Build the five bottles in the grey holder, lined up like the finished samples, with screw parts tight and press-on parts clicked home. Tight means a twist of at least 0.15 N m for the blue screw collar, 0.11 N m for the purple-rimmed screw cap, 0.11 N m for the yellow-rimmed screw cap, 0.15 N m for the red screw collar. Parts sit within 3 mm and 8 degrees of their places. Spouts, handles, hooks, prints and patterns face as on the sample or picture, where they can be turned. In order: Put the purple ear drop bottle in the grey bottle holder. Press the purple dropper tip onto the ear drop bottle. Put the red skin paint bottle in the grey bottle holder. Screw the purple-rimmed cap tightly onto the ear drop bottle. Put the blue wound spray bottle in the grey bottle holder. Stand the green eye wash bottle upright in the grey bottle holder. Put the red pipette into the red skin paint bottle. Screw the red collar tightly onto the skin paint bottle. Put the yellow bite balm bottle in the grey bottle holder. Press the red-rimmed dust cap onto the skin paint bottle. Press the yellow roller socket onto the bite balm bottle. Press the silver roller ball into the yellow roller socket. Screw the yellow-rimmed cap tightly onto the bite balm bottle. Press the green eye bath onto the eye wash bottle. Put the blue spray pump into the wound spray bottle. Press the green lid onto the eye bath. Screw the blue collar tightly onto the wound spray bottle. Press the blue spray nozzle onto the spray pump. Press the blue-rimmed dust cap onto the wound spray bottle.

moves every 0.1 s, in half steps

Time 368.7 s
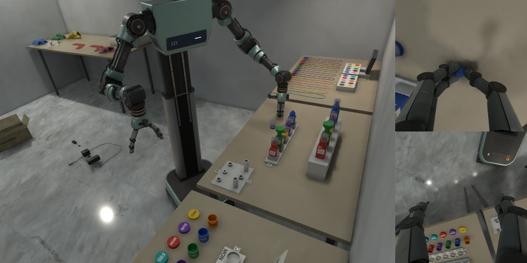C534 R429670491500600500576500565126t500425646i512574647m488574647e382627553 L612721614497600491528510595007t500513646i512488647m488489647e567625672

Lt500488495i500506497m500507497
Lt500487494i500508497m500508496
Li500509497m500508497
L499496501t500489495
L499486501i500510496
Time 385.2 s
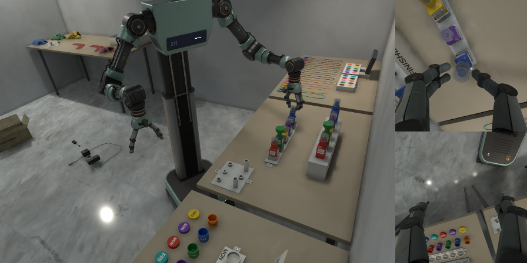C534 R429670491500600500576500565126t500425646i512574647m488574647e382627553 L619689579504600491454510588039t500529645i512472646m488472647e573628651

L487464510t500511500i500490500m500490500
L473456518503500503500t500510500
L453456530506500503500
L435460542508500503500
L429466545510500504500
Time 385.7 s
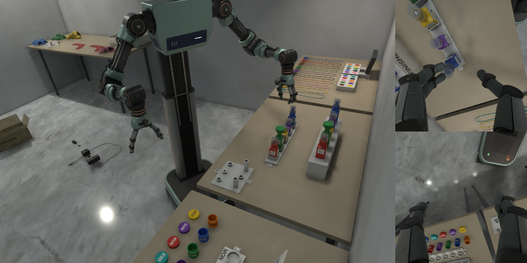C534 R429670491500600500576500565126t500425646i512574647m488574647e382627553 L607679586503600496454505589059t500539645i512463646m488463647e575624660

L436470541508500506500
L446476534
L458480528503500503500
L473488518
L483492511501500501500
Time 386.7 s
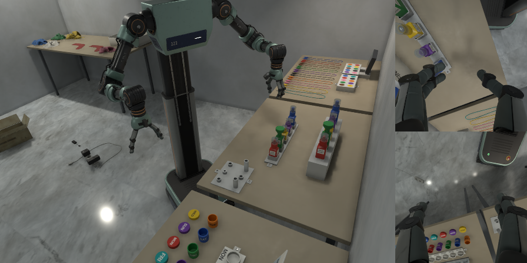C534 R429671491500600500576500565126t500425646i512574647m488574647e382627553 L595674593500600500454500589059t500539645i512463646m488462647e576619671

hold
hold
hold
hold
hold
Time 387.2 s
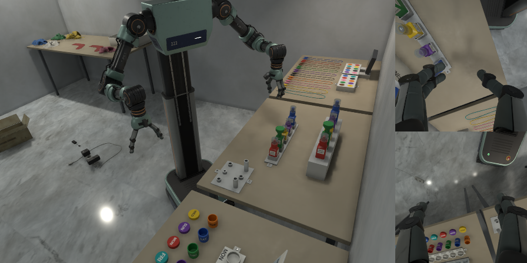C534 R429670491500600500576500565126t500425646i512574647m488574647e382627553 L595674593500600500454500589059t500539645i512463646m488462647e576619671

done
